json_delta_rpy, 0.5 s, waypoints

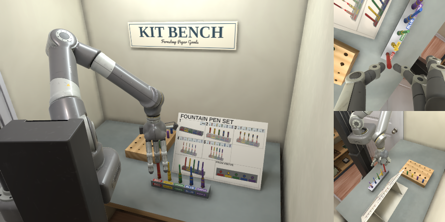R 346 -203 161, -7 -1 -100, -99 -16 7, 20, tips 0 -23 176, 30 103 173, 0 20 179, -30 98 175. Base. Camera -603 -365 875, 89 10 -45, 8 -100 -6

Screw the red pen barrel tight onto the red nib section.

{"arm": {"position": {"x": -0.6, "y": -0.4, "z": 2.5}, "rotation": {"roll": 0.1, "pitch": 0.0, "yaw": 61.8}, "grip": 0.16, "thumb": {"thumb_x": 0.0, "thumb_y": -3.2, "thumb_z": 0.0}, "index": {"index_x": 0.0, "index_y": 19.1, "index_z": -13.6}, "middle": {"middle_x": 0.0, "middle_y": 3.0, "middle_z": 0.0}, "ring": {"ring_x": 0.0, "ring_y": 25.3, "ring_z": -16.8}}, "base": {"forward": -0.1, "left": 0.0, "turn_left": 0.0}}
